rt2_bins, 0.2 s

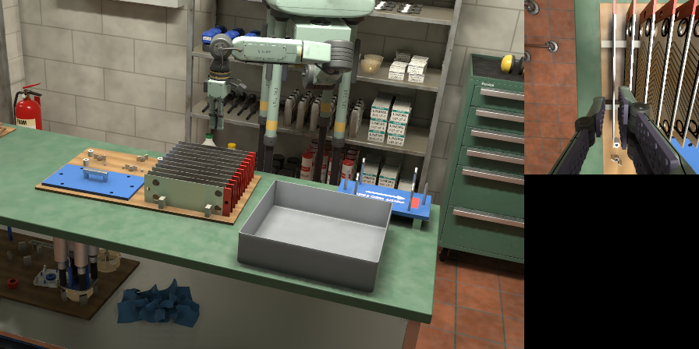R 543 -390 181, 0 0 -100, 94 -35 0, 15. Base. Camera 2414 -536 870, -90 14 -42, 13 99 7

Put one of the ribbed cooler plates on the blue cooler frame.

0 129 128 113 128 128 128 223 128 128 128
